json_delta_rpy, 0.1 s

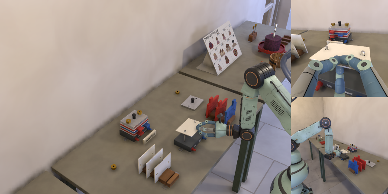R 536 -24 114, 92 36 -13, 23 -80 -55, 0, tips 0 -4 146, 6 4 146, -9 6 147. Base. Camera -99 1203 1269, 52 -64 -57, -78 -62 -2

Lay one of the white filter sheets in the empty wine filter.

{"arm": {"position": {"x": 0.2, "y": 0.4, "z": -7.7}, "rotation": {"roll": 0.0, "pitch": 2.4, "yaw": 0.0}, "grip": 0.16}}
